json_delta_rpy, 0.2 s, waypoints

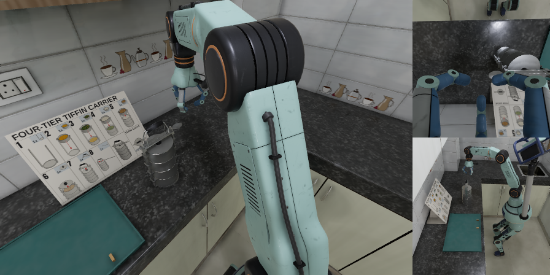R 464 -222 300, -1 0 -100, 50 86 0, 43, tips 0 -29 133, 25 14 133, -26 15 133. Base. Camera 31 149 656, 51 -55 -67, -73 -68 0

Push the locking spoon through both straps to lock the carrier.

{"done": true}
